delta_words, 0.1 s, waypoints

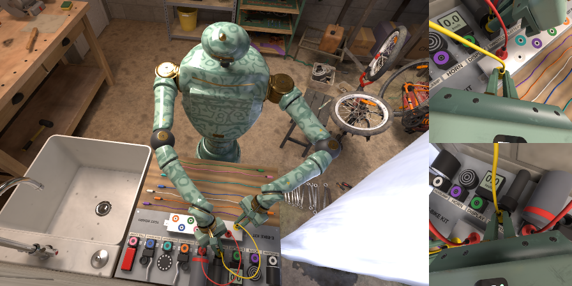R 43 938 128, 33 79 -52, -84 -1 -54, 11. L 127 934 224, -51 79 -34, -55 1 84, 11. Base. Camera 997, 2 83 55, 100 -3 0

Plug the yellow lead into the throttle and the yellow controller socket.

R up 1 away 1 tipaway 0 close 11 L up 1 away 1 tipaway 0 close 11 B500500500
